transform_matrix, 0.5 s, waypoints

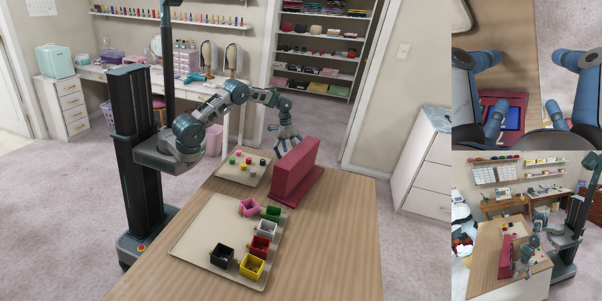R 575 308 38, 30 -3 -95, 75 63 21, 99, tips 0 -59 157, 60 0 157, 0 59 157, -56 0 157. Base. Camera 765 -961 744, -35 79 -50, 90 43 5
matrix: -0.592 0.749 0.297 0.575 0.778 0.628 -0.032 0.308 -0.211 0.212 -0.954 0.038; gripper: 0.099; thumb: 0.000 -0.059 0.157; index: 0.060 0.000 0.157; middle: 0.000 0.059 0.157; ring: -0.056 0.000 0.157
base: 0.000 0.000 0.000

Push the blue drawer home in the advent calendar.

matrix: -0.630 0.746 0.217 0.539 0.761 0.649 -0.020 0.276 -0.155 0.153 -0.976 0.048; gripper: 0.065; thumb: 0.000 -0.039 0.157; index: 0.040 0.000 0.157; middle: 0.000 0.039 0.157; ring: -0.038 0.000 0.158
